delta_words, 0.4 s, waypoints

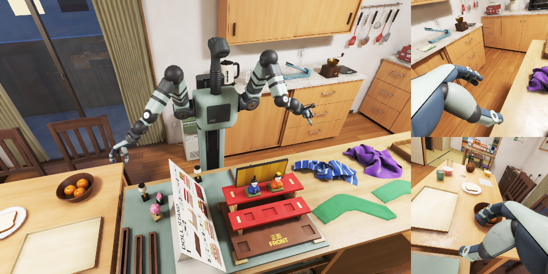R -444 710 727, -11 86 -50, -99 -4 15, 54, tips 12 6 105, 20 73 105, 5 72 105, -9 34 56. L 581 680 999, 59 77 -24, -38 0 -93, 66, tips 13 0 105, 20 -78 105, 5 -79 105, -9 -34 55. Base. Camera 942, -2 62 79, 100 3 0

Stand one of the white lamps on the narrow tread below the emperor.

R right 60 down 45 near 16 tipnear 2 ccw 27 tipright 2 close 1t500500500i500499500m500499500r501500500 L right 0 tipaway 0 open 1t500500500i500500500m500500500r500500500 B500500500
